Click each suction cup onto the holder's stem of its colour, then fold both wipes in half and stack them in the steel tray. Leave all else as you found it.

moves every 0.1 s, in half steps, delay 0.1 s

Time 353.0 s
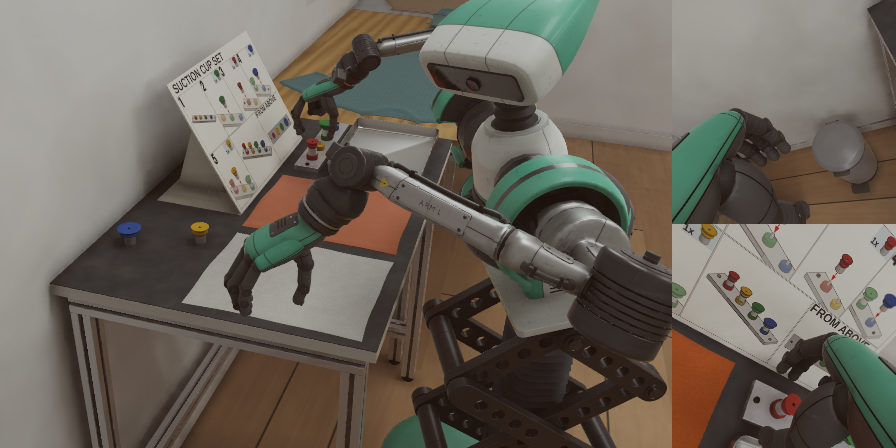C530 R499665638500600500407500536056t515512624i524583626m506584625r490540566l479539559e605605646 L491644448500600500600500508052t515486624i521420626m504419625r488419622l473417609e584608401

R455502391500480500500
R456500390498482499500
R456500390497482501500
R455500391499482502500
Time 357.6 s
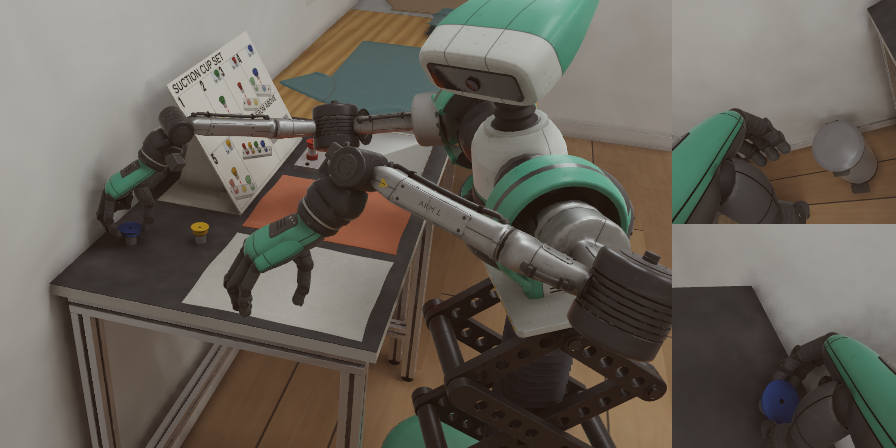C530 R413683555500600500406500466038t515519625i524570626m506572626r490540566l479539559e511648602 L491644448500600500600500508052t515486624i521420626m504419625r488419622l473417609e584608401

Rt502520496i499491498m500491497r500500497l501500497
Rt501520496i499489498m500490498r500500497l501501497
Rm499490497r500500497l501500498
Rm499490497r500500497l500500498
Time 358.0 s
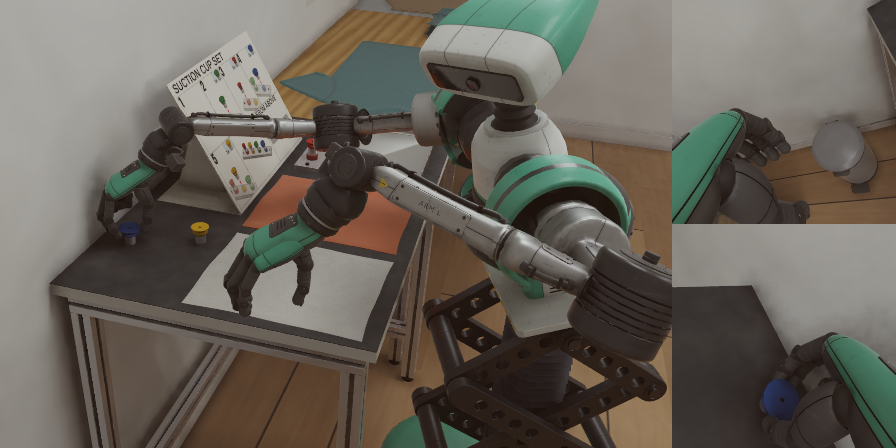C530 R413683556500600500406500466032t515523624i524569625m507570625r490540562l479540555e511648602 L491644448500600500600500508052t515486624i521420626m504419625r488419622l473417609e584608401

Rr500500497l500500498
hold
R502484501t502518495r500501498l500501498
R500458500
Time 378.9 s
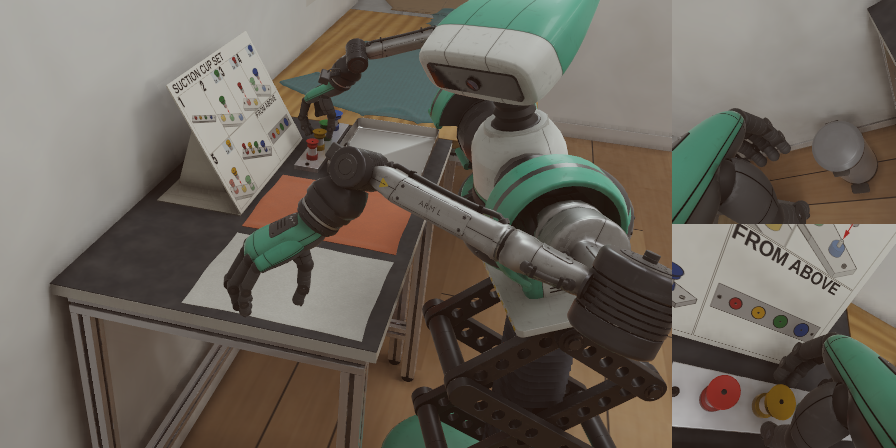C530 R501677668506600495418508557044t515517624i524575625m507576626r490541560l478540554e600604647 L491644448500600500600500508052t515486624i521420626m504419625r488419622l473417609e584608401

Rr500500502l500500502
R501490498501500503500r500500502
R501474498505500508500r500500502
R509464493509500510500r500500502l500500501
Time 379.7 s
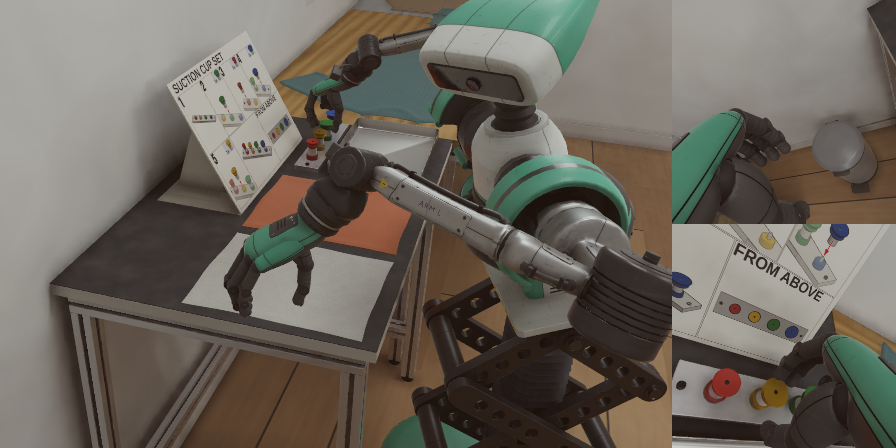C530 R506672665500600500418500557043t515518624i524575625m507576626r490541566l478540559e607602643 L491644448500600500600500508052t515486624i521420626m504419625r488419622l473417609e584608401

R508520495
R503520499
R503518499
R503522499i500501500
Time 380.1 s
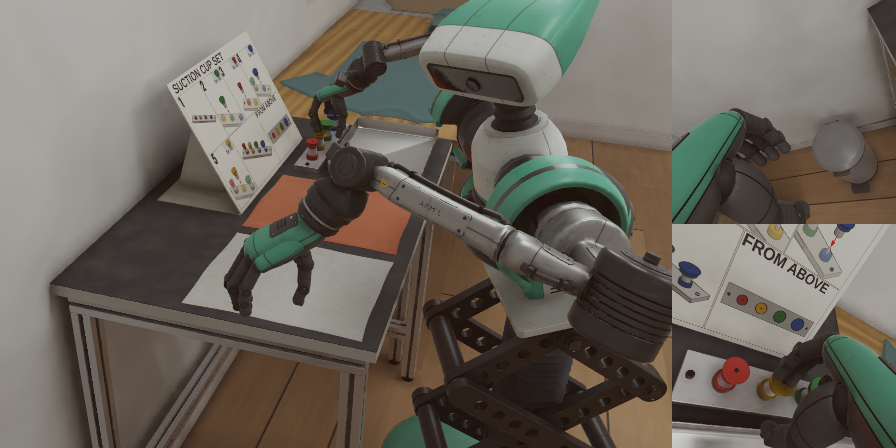C530 R507674664499600500418499557043t515518624i524575625m507576625r490541566l479539560e609602642 L491644448500600500600500508052t515486624i521420626m504419625r488419622l473417609e584608401

R502526501
R502526501
Ri499502501
hold
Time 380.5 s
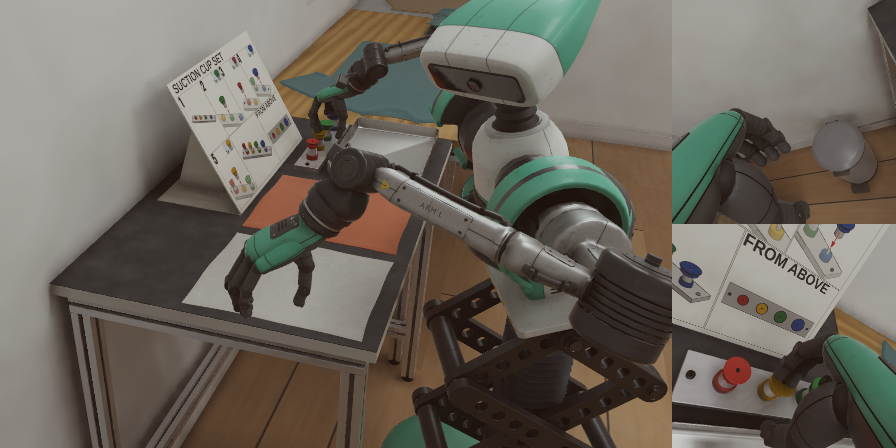C530 R507675664497600501418497557042t515518624i524575624m506575624r490541566l479539560e609602642 L491644448500600500600500508052t515486624i521420626m504419625r488419622l473417609e584608401

hold
R502496501i500503502
R502472501m500502502
R499450502
R502444501i500499499m500499500
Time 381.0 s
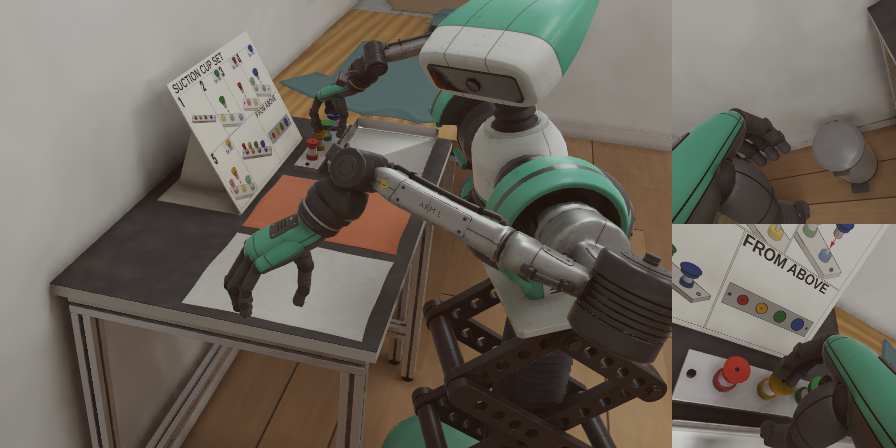C530 R507673664499600500418499557045t515518624i524577626m506577626r490541566l479539560e609601641 L491644448500600500600500508052t515486624i521420626m504419625r488419622l473417609e584608401

R503462499i500498499m500499499
R500484500m500499499
hold
hold
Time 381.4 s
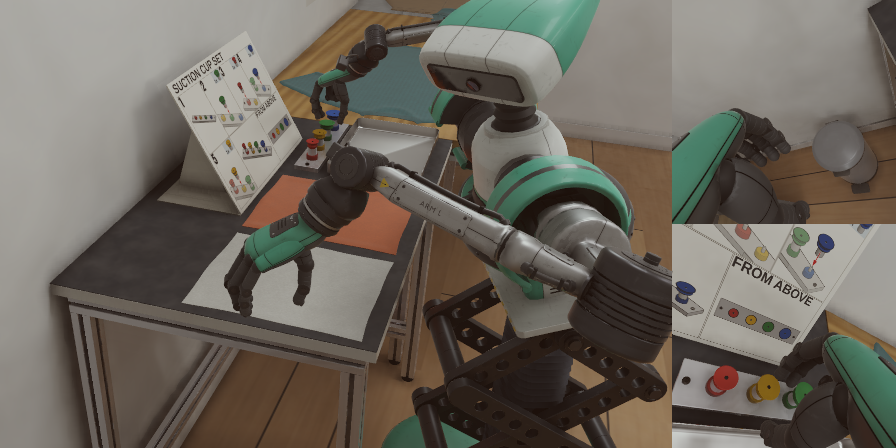C530 R508665663500600500418500557043t515518624i524576626m506576625r490541566l479539560e611600640 L491644448500600500600500508052t515486624i521420626m504419625r488419622l473417609e584608401

hold
Lt500501500i500499500m500501500
Lt500506501i499493501m500512495r500506498l500501500
Lt500515501i497484501m501529479r501526487l502517498
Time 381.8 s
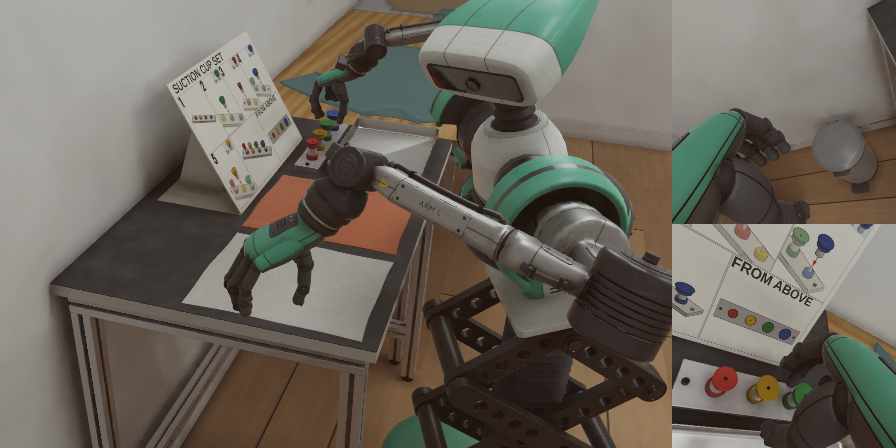C530 R507665664500600500418500557043t515518624i524576626m506576625r490541566l479539560e611600640 L491644448500600500600500508052t515487624i521419626m504420625r488419622l473417609e584608401

Lt500521499i495480498m502533460r502537468l505537484
Lt500519498i496484497m501522458r502530453l506540462
Lm501508477r502514464l504522456
Lm501502492r501503483l501506472
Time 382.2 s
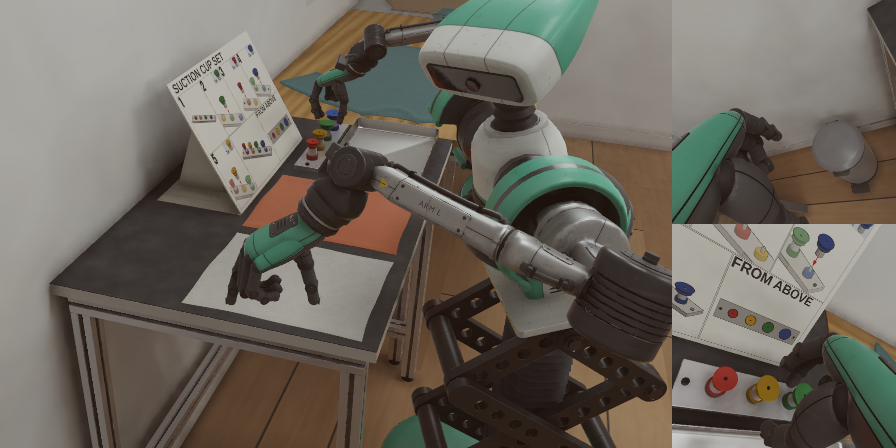C530 R507665664500600500418500557043t515518624i524576626m506576625r490541566l479539560e611600640 L491644448500600500600500508068t515509624i516396624m506456581r490459579l479460581e584608401

Lm500500496
Lr500499495l500499495
Rt500499500i500501500m500499500
Rt500493501i498509501m499490495 Lr500500498l500500498
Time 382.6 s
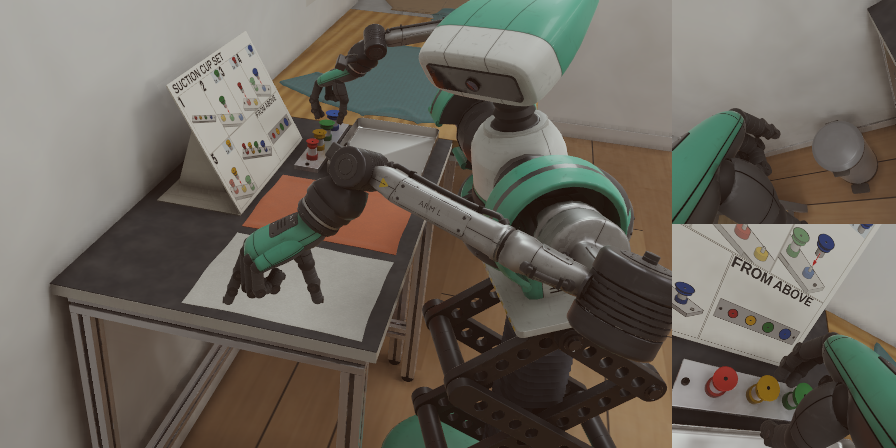C530 R507665664500600500418500557043t515518624i524576626m506576625r490541566l479539560e611600640 L491644448500600500600500508072t515512623i516394624m506457575r490460568l479461561e584608401

Rt500482501i495520501m499477480 Lr500500499
Rt500475499i495524499m500471462
Rt500478498i494519497m501481458
Rm501492476
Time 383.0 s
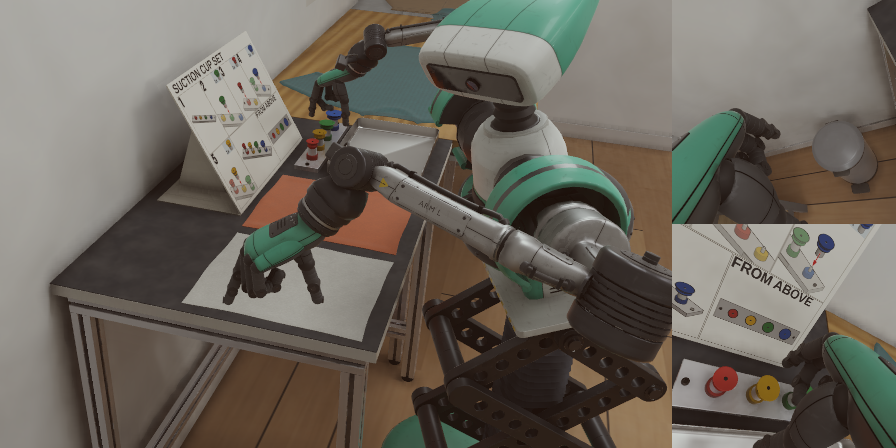C530 R507665664500600500418500557058t515501626i519596627m505551603r490541566l479539560e611600640 L491644448500600500600500508072t515512623i516394624m506457575r490460566l479461560e584608401

Rm500499489
Ri499502499m500500496
hold
B497500497
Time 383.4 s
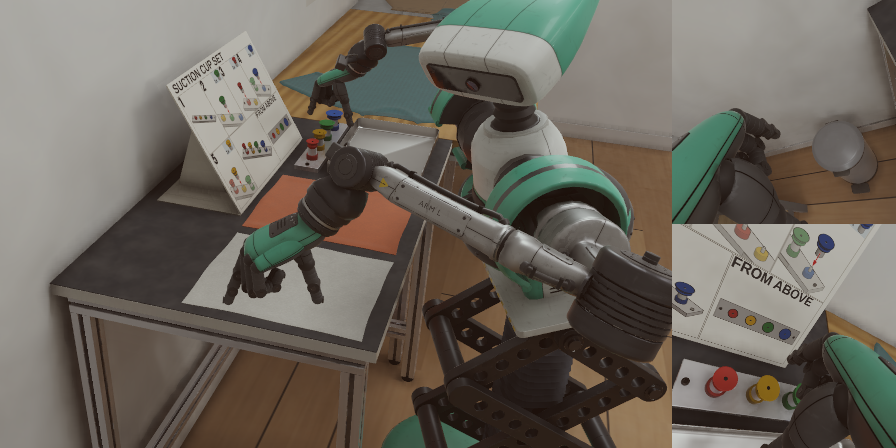C530 R507665664500600500418500557071t515488623i515603625m506544575r490541566l479539560e611600640 L491644448500600500600500508072t515512623i516394624m506457575r490460566l479461560e584608401

Rm500500499 B488501487
B474503472
B459505457
B447507446
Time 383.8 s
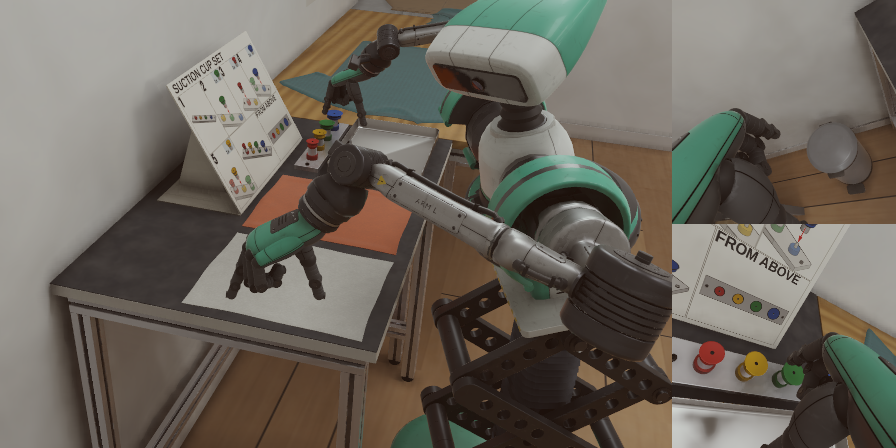C530 R520666668501600500421501561070t515488623i515602625m506544574r490541566l479539560e619600640 L492645454501600500600499503072t515512623i516394624m506457575r490460566l479461560e584608401

B439508438
B436509434
B438509434
B444508440
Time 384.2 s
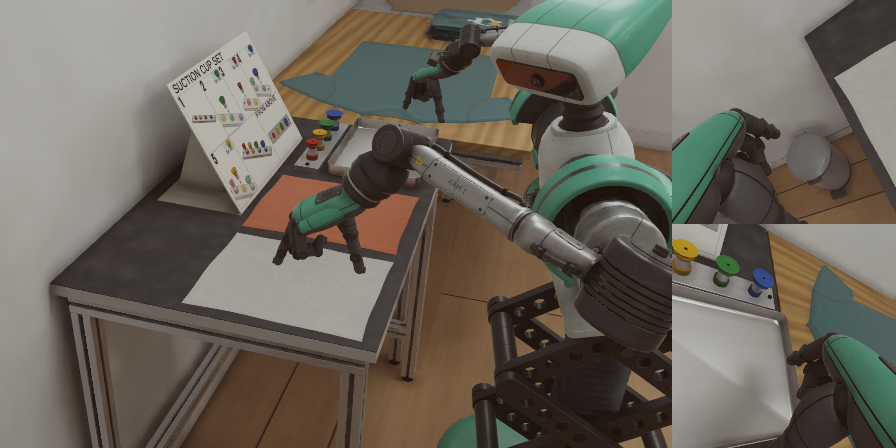C530 R571665679500600500433500574070t515488623i515602625m506544574r490541566l479539560e660600634 L507644472500600500599500486072t515512623i516394624m506457575r490460566l479461560e587608405

B453506450
B465504464
B480502479
hold
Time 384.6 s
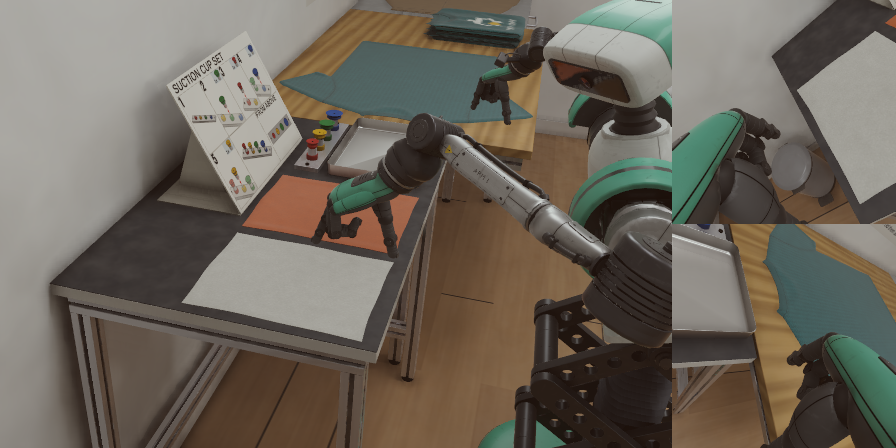C530 R608665680499600500442500582070t515488623i515603625m506544574r490541566l479539560e695600624 L519643483499600500597501474072t515512623i516394624m506457575r490460566l479461560e589608407

hold
hold
hold
hold
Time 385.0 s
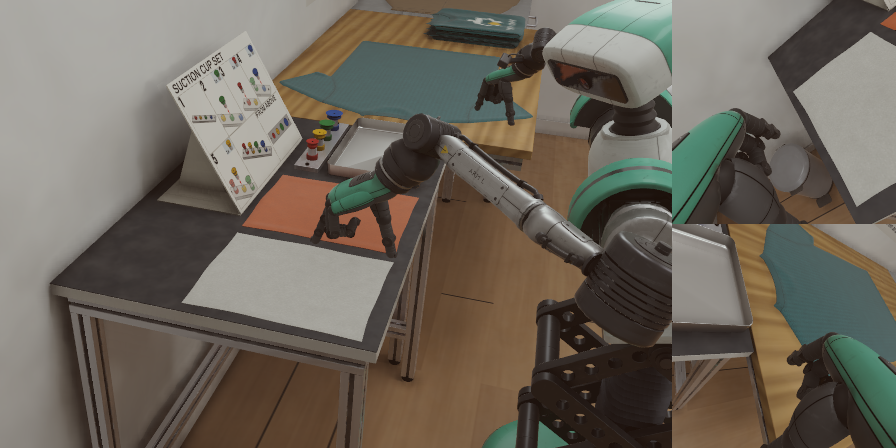C530 R609666681500600500443500582070t515488623i515603625m506544574r490541566l479539560e698600623 L518644485500600500596500473072t515512623i516394624m506457575r490460566l479461560e589608407

hold
hold
hold
hold
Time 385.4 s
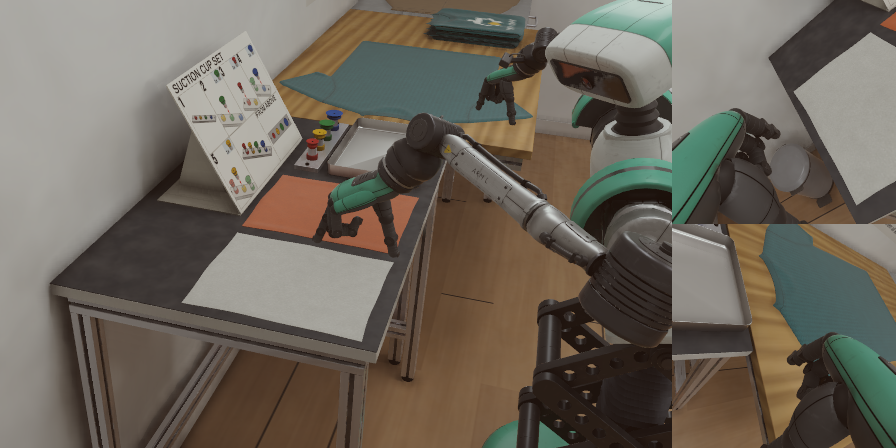C530 R609665681500600500443500582071t515488623i515603625m506544574r490541566l479539560e698600623 L518644484500600500596500473072t515512623i516394624m506457575r490460566l479461560e589608407

L500498496500498500500
L498500489502496501500
L494502481502494501500e509512493
L492504476504492500500e512516490
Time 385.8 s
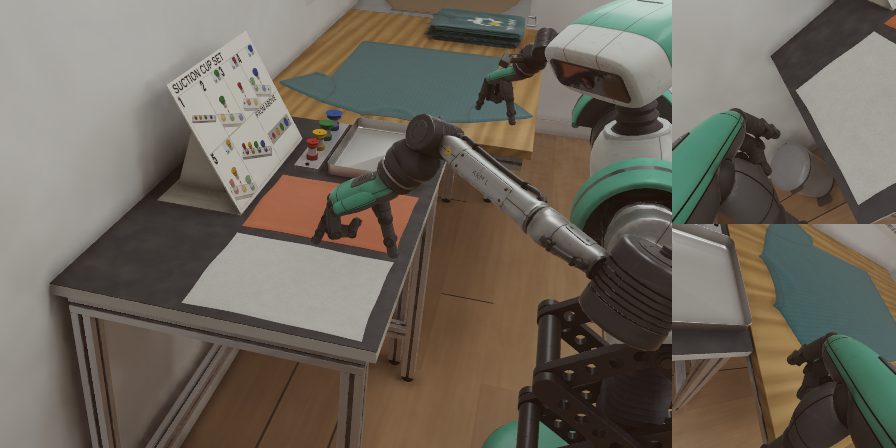C530 R609665681500600500443500582071t515488623i515603625m506544574r490541566l479539560e698600623 L518644483500600501597500475072t515512623i516394624m506457575r490460566l479461560e590609407

L492504471504490500500e515516489
L490506469506490500500e515522489
L490510469507490498500e513530488
L491514473509490499500e511536489
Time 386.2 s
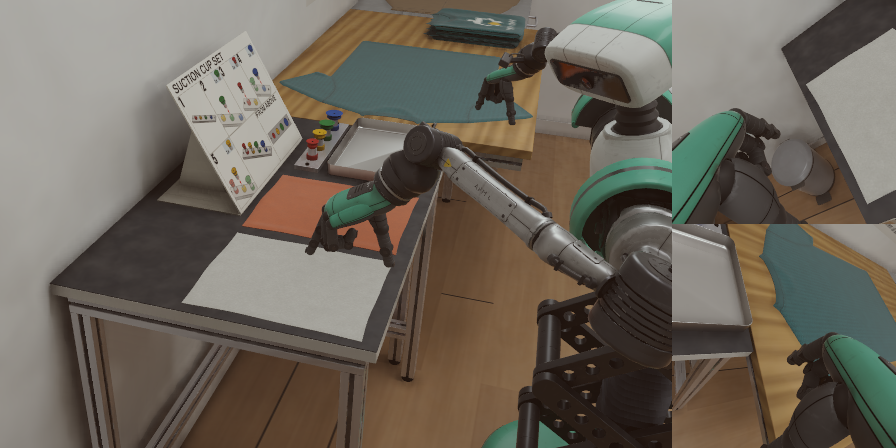C530 R609665681500600500443500582071t515488623i515603625m506544574r490541566l479539560e698600623 L516645477500600505598501481072t515512623i516394624m506457575r490460566l479461560e592613405

L491518479510492497500e503542493
L492520486510494497500e502544494
L491524495510496497500e494544498
L491522507510498497500e487540501
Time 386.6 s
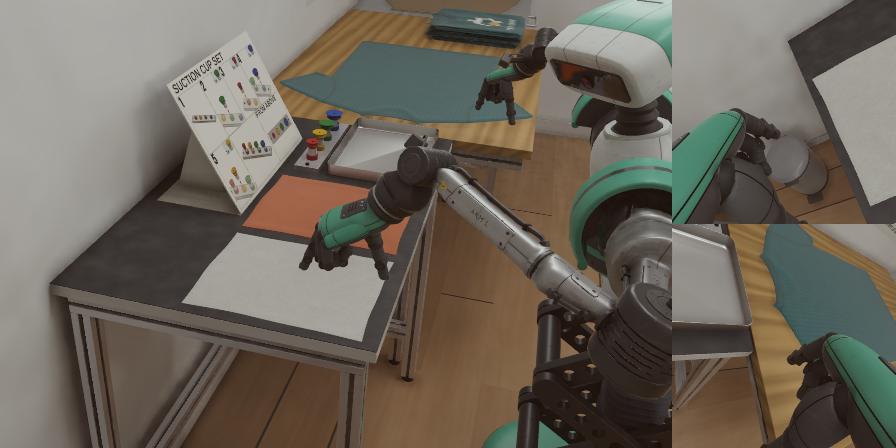C530 R609665681500600500443500582071t515488623i515603624m506544574r490541566l479539560e698600623 L514649474501599512599500487072t515512623i516394624m506457575r490460566l479461560e593621403

L491524518508500496500e479544505
L491522529507504498500e472540511
L492514538504506500500e470532512
L497518544503508499500e467528515
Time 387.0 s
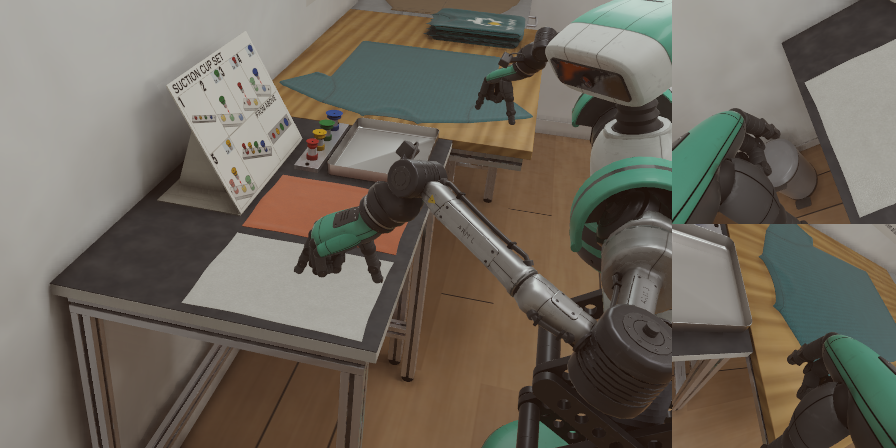C530 R609665681500600500443500582071t515488623i515604624m506544574r490541566l479539560e698600623 L512653478503598517599500486072t515512623i516394624m506457575r490460566l479461560e590629404

L495510547500510500500e467518515
L498510546500510500500e465512519
L497506544497510501500e464508521
L498506540497510501500e470504519
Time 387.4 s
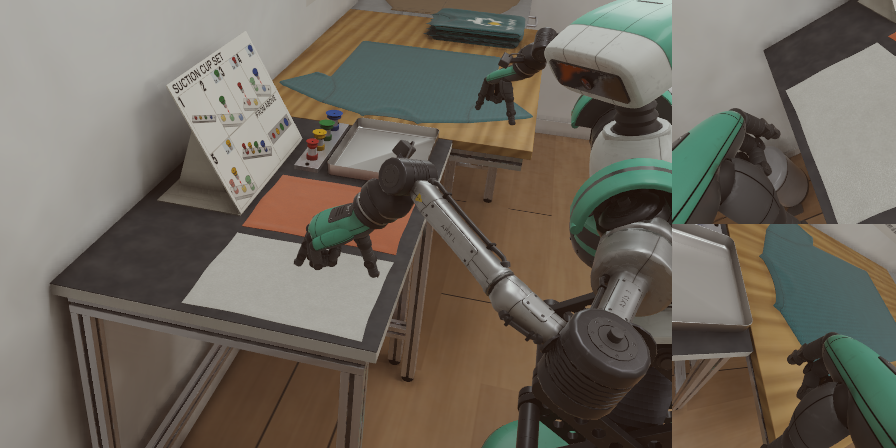C530 R609665681500600500443500582071t515488623i515604624m506544574r490541566l479539560e698600623 L511656487505598517598499479072t515512623i516394624m506457575r490460566l479461560e583634407

L499502536497510503500e475498516
L500502530497508503500e481496512
L500500523497506503500e483496511
L501500515e488498508
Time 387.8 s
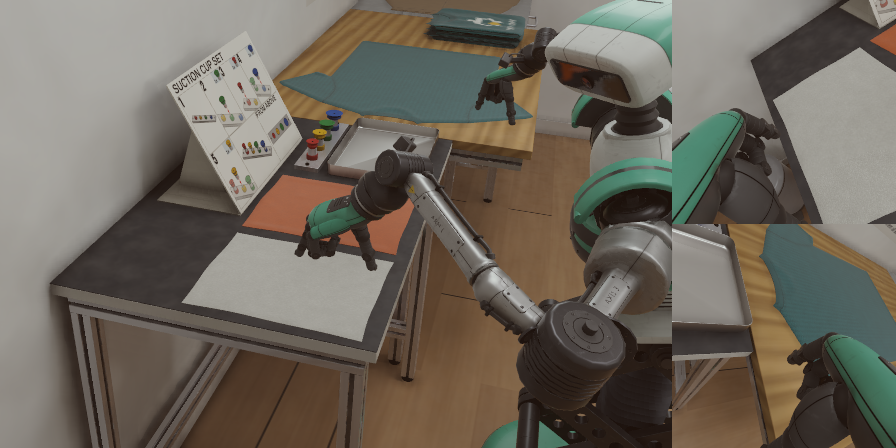C530 R609665681500600500443500582071t515488623i515604624m506544574r490541566l479539560e698600623 L511657494504599514596500473072t515512623i516394624m506457575r490460566l479461560e577634411

L502500507497502501500e494498504
hold
L500498500500500500500
hold
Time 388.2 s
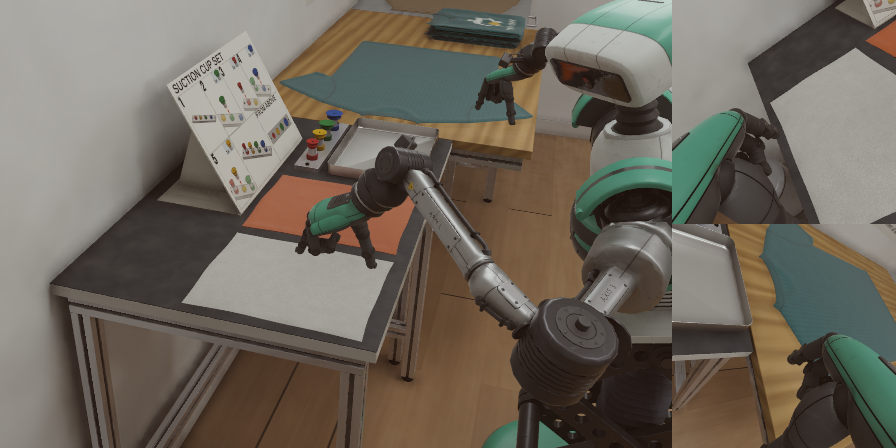C530 R609665681500600500443500582071t515488623i515604624m506544574r490541566l479539560e698600623 L511657495504599513596500472072t515512623i516394624m506457575r490460566l479461560e576634412

L500500500
hold
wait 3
R478496483500496500500t500508501i500496501 Lt499491501i499503501
R456494464499492502500t500514501i500491501 Lt499485502i499509502
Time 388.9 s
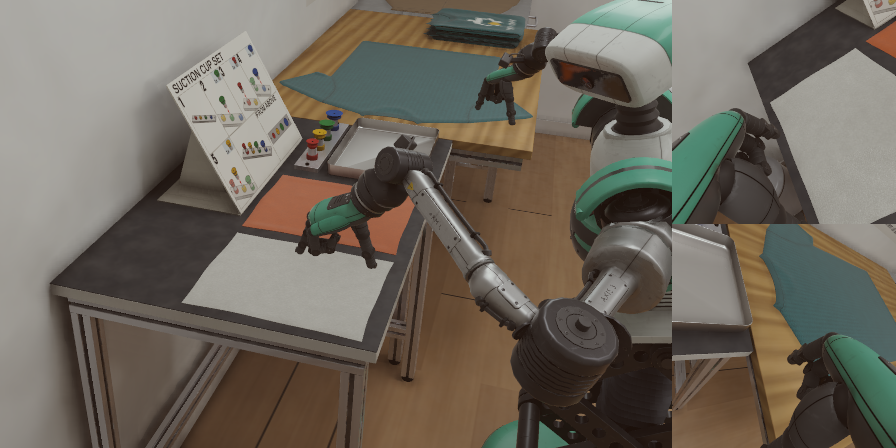C530 R609665681500600500443500582071t515488623i515604624m506544574r490541566l479539560e698600623 L511657495504599513596500472072t515512623i516394624m506457575r490460566l479461560e576634412

R430492446497486501500t500515501i500488501 Lt500484501i500512501
R418492435497484501500t500513500i500494499 Lt500488500i500512500
R410492428497482501500t500506500i500497498 Lt500490500i500510500
R411492424499482504500t500507500i500494499 Li500510500
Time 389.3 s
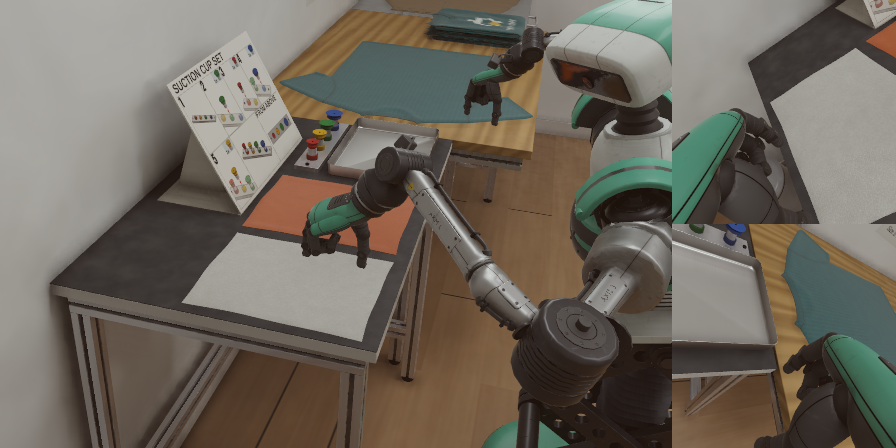C530 R597664671499600499436500577047t515505624i515590627m506544574r490541566l479539560e693601628 L511657495504599513596500472047t515495625i515408625m506457575r490460566l479461560e576634412

R414490423497482503500t500504500i499500500 Li500505500
R417490420497482503500t500511500i500493501m500500498r500500498l500501498 Li500504500
R418492418497484501500t500502500i500496500m500499500r500499500l500501500 Lt500494500i500505500m500500499l500500499
R421492415499484502500t500499500i500498499m500500501 Lt501500500i500502500l501500500
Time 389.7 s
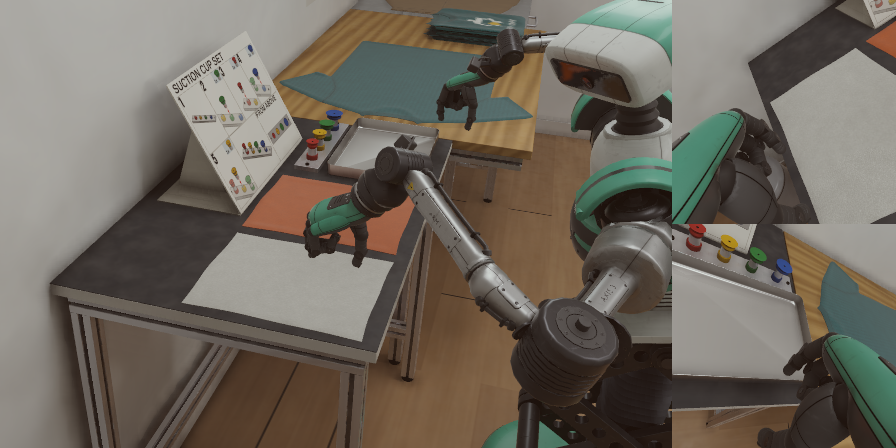C530 R581662658498600497428501570040t515511624i515588626m506544574r490541566l479539560e683605638 L511657495504599513596500472037t515489625i515416625m506457575r490460566l479461560e576634412

R424492412497484503500i500499499m500500501r500500501l500500501 Lt500495499i500506499
R427492409497484503500 Lt500502500i500498500
R430492408497484503500 L502498501
R433494405497484501500
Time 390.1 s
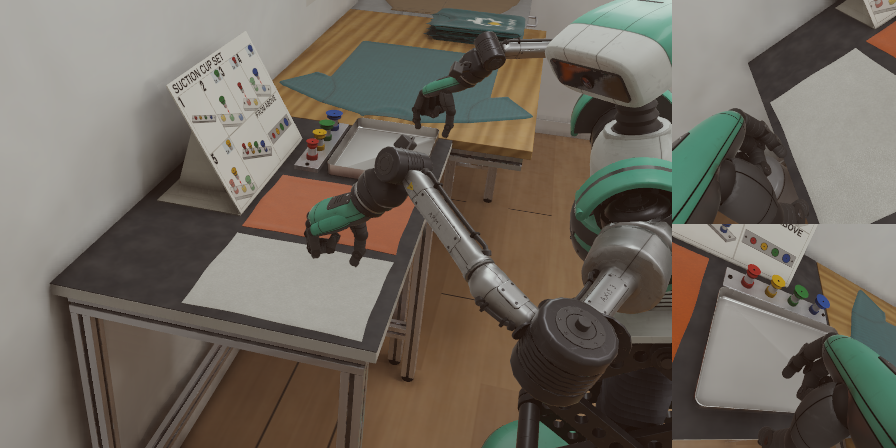C530 R564660638497600495420501560036t515512624i515583625m506544574r490540566l479539560e668618648 L511657495504599513596500472031t515485624i515422625m506457574r490460566l479461560e576634412

R437494401497486501500e376610511 Li500499500
R440494398497486501500
R443492395499486504500 L501500498
R446494394497486503500
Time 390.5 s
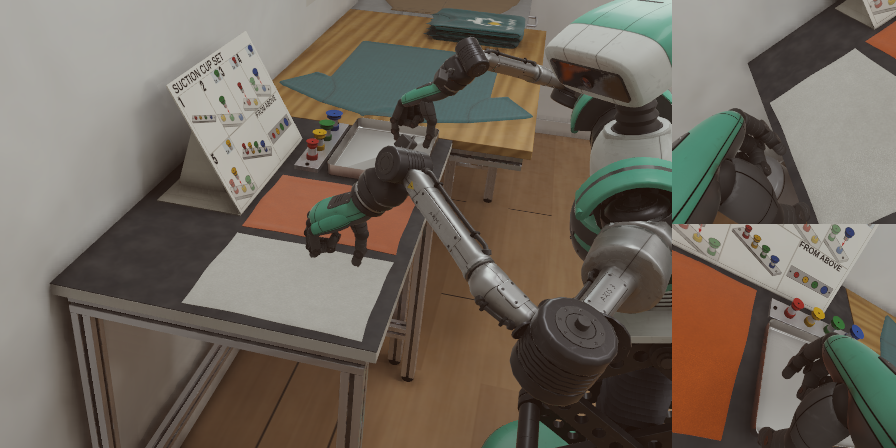C530 R551659619497600493415501552036t515512624i515582625m506544574r490540566l479539560e644639651 L511657495504599513596500472035t515488625i515418625m506457574r490460566l479461560e576634412

R450494394497486501500
R453496393497486501500
R457496392497488501500
R460496391497488503500e408510449
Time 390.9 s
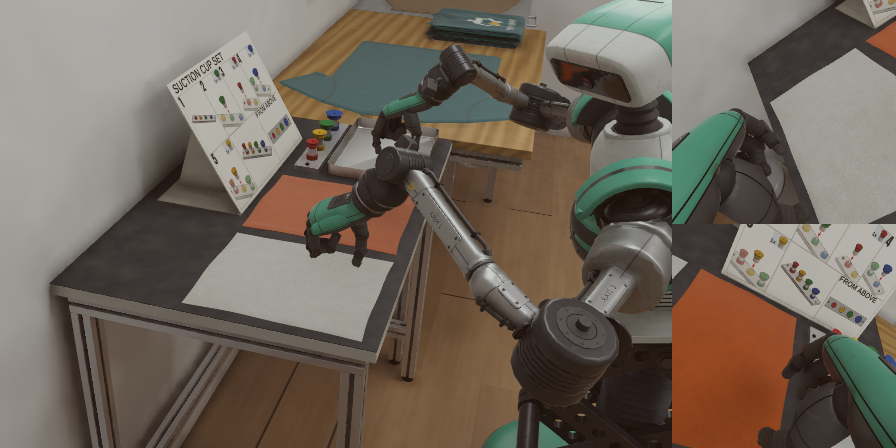C530 R542658601497600492410501545036t515512624i515582625m506544574r490540566l479539560e620649644 L511657495504599513596500472035t515488625i515418625m506457574r490460566l479461560e576634412

R464494390497488503500e413504446
R467496387497490503500e419502442
R469496388497490501500
R472496387497490501500
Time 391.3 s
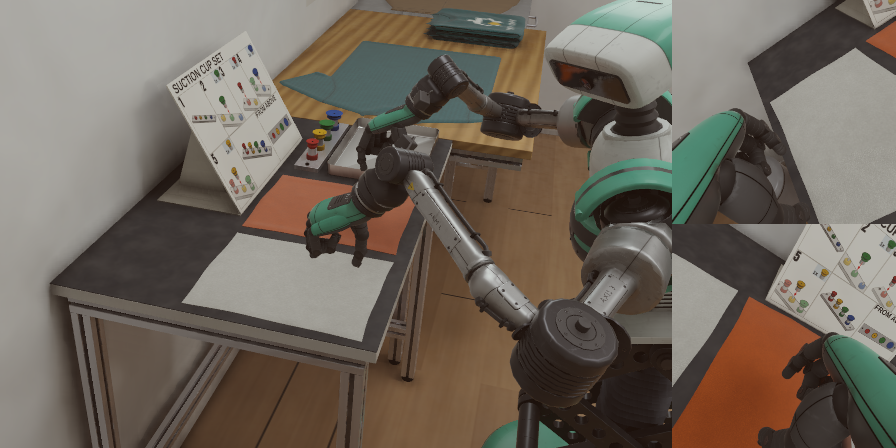C530 R533657576496599489407500537036t515512624i515582625m506544574r490540566l479539560e602650633 L511657495504599513596500472035t515488625i515418625m506457574r490460566l479461560e576634412

R476496388497490501500
R478498394497492503500
R482498412497492503500
R486498435
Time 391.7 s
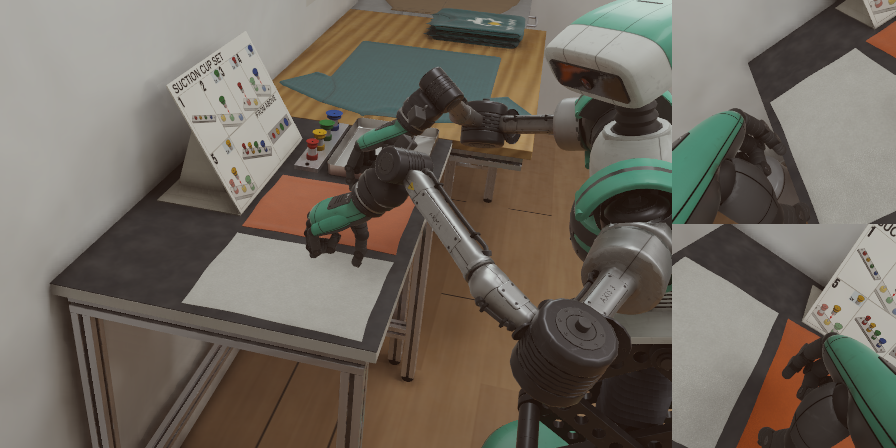C530 R528657554497599488405501530036t515512624i515582625m506544574r490540566l479539560e589650618 L511657495504599513596500472035t515488625i515418625m506457574r490460566l479461560e576634412

R494498466
R499498487
hold
hold
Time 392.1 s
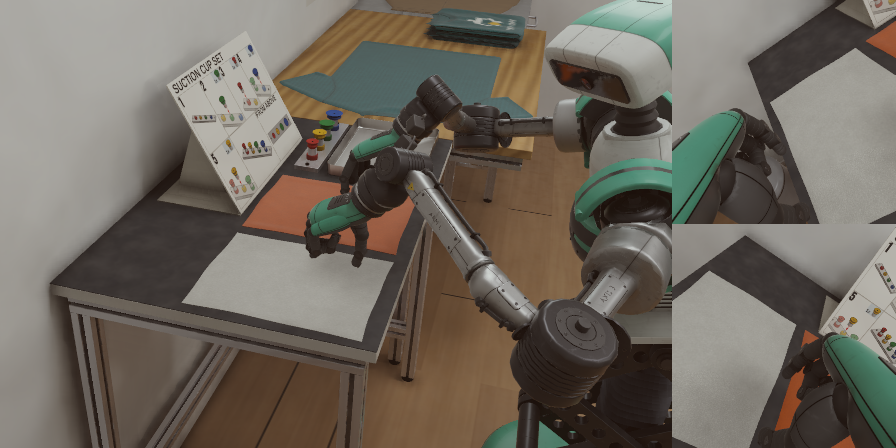C530 R526657545496599487404500528036t515512624i515582625m506544574r490540566l479539560e585649612 L511657495504599513596500472035t515488625i515418625m506457574r490460566l479461560e576634412

hold
R502500501500498500500
R497502501 L497502501
R483512506 L483512504
R462526511e503500503 L464526510
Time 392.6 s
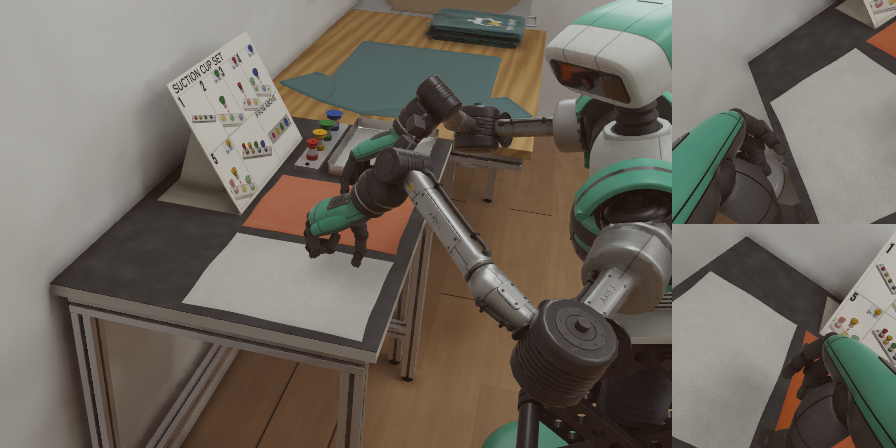C530 R525657545496599487404500527036t515512624i515582625m506544574r490540566l479539560e585649612 L511657495504599513596500472035t515488625i515418625m506457574r490460566l479461560e576634412

R441542516 L442542519
R427552519 L426552521
R423562523 L421562524
R424564521500500500500 L423564523500500500500
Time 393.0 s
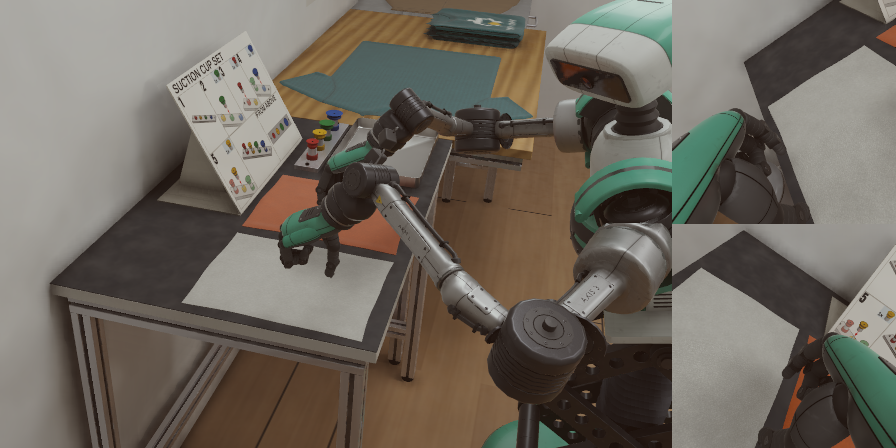C530 R513666548497599487404501527037t515512624i515582625m506544574r490540566l479539560e586650612 L499666498505599513596499472035t515488625i515418625m506457574r490460566l479461560e570638417

R436572517 L437574519
R452580514 L452580514
R474574507 L474574507e493520514
R490558503e509518504 L489558502
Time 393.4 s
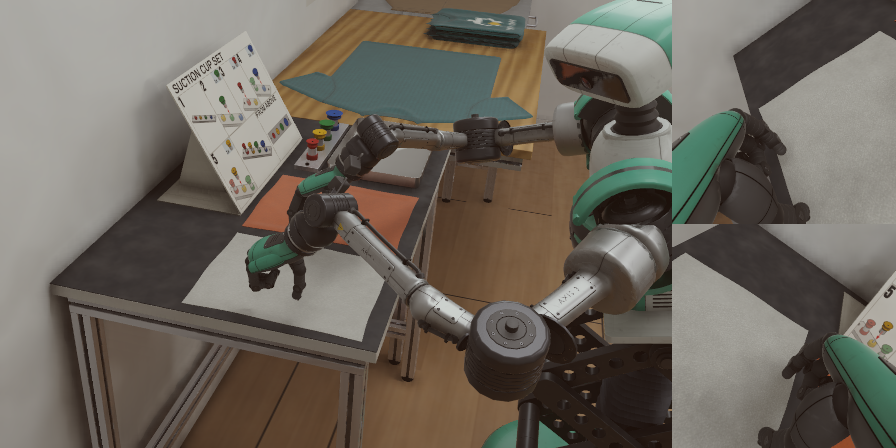C530 R501680552498599487404501527037t515512624i515582625m506544574r490540566l479539560e586654609 L487681502506599513596498472035t515488625i515418625m506457574r490460566l479461560e564645425

R500538500 L498538499
R502524501 L501526498
R500516500 L502516501
R500512500 L502512501
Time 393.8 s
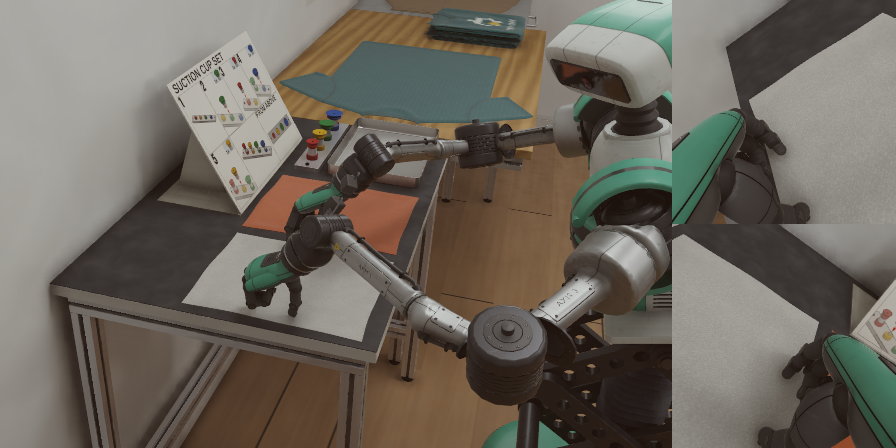C530 R501688552497599487404501527037t515512624i515582625m506544574r490540566l479539560e587657609 L486688502505599513596499472036t515488625i515418625m506457574r490460566l479461560e564647425

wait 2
L500508500
Lt501501500
Li500501500
Rt500506500i500494500 Lt501495500i500506500
Rt500511500i500489500 L500506500t500489500i500511500
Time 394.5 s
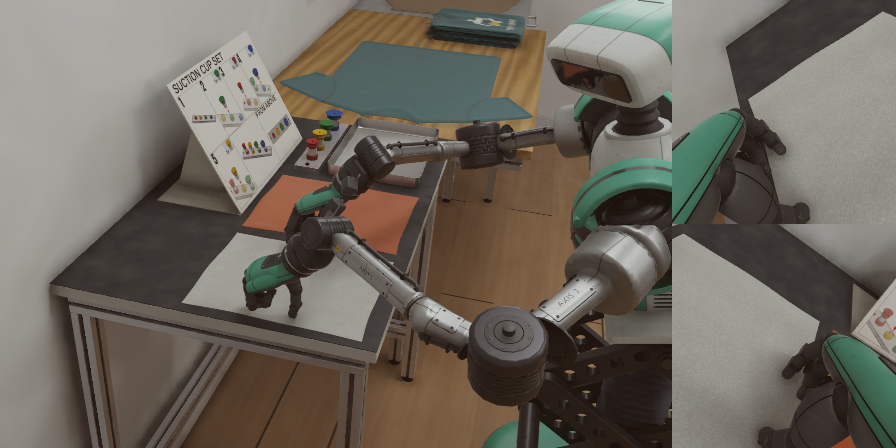C530 R501688552496599487404500527036t515512624i515582625m506544574r490540566l479539560e587658609 L486688502504599514596500472036t515488624i515418625m506457574r490460566l479461560e564647425

Rt500512500i500488500 Li500512500
Rt500507500i500488500 Lt500501500i500512500
Rt500502500i500497500 Lt500498499i500503499
Rt500508499i501493499m500500498r500500498l500500499 Lt501491499i501508499m500500499r500500499l500499499
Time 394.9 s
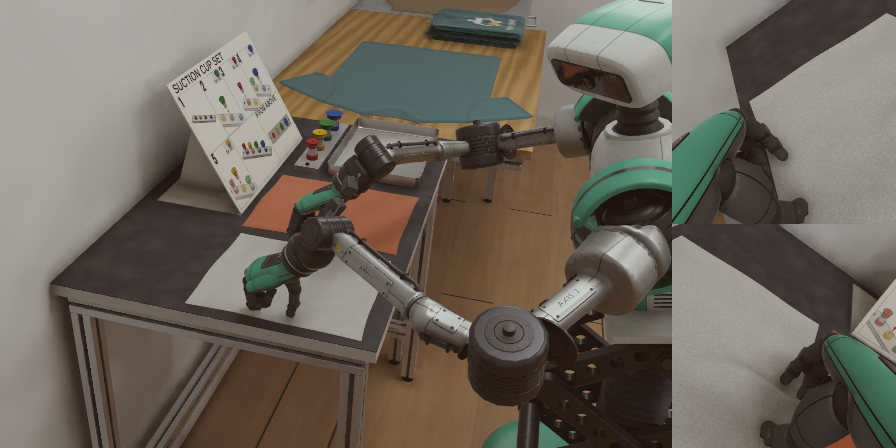C530 R501688552496599487404500527026t515518625i515574626m506543574r490540566l479539560e587658609 L486688502504599514596500472028t515484625i515426626m506457574r490460566l479461560e564647425

Rt501514498i502488498m500500497r500500497l501500497 Lt501485498i501512498m500500497r500500497l500500497
R500506500t501515497i502486497m500500497r500500497 Lt501484498i502514498
Rt501514497i501489497m500500497r500500497l501500497 Lt500487498i501512498m500500497r500500497l501500497
Rt500511498i500494499m500500497r500500497 Lt501489498i501508498m501500497r500500497
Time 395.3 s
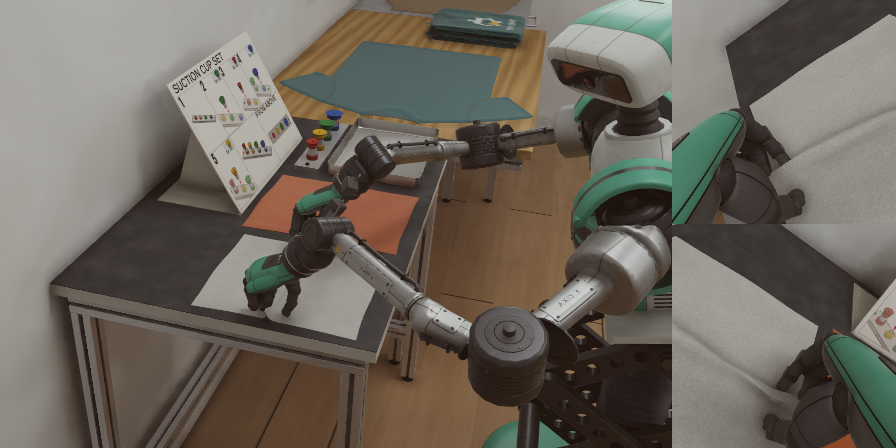C530 R501688552497599487404501527011t516527623i517562623m506543571r490540563l479539557e587658609 L486689502504599513596500472013t516475624i516437624m506457571r490460563l479461557e564647425

Rt500507499i500496500m500500497r500500497l500500498 L497506501t500489498i500506499m501500497r500500497l501499498
Rt500506499i500497500m500500497r500500497l500500498 Lt500490498i500505499m500500497r500500497l500500498
Rt500507499i500496499m500500497l500500498 Lm500500497r500500497l500500498
Rt500504500i500498500m500500497r500501497l500501498 Lt500494499i500501500m500500497l500500498
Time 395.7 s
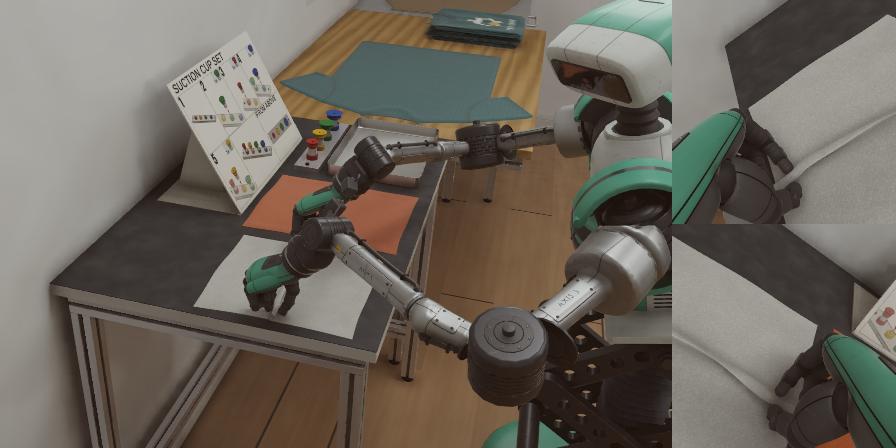C530 R501689552497599487404501527001t516534622i517557623m506543567r490540560l479540554e587658609 L486689502505599513596499472002t516468623i517444623m507457567r491460560l479461554e564647425

Rt500501500i500501501l500501498 Lt500497500i500499501m500499498r499499498l500499498
Rm500501499 Ll500499499
Rt500505499i500496499m500501499r499501499l500501499 Lt500492498i500504499m500499499r500498499
R500504500i500495499m500501499 L498504499t500491498i500505499m500499499l500499499
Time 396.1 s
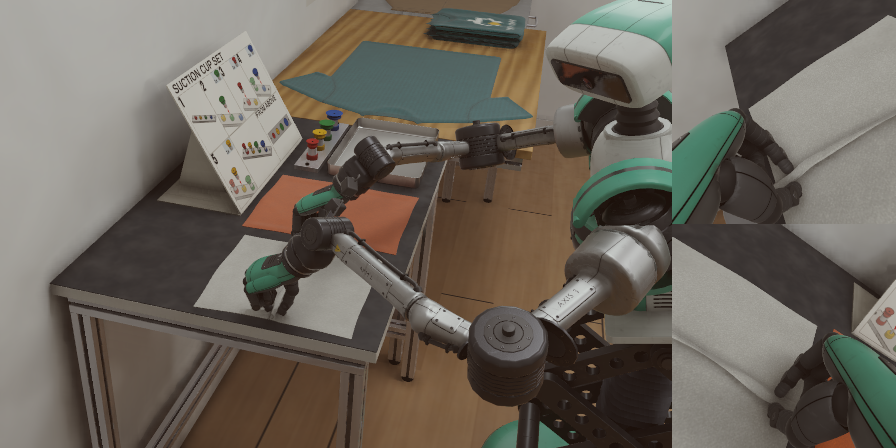C530 R501689552497599487404501527000t516535622i517557623m506544564r490541557l479541552e587658609 L486689502505599513596499472003t516468623i517444623m507456564r490459557l479460552e564647425

Rt500506499r500501499l500501499 Lr500499499
Rt500506499i500496499m500501499r500502499 L498502499t500492498i500503499r499499499l500499499
Li500504499
R498504499t500507498i501495499
Lt500494499
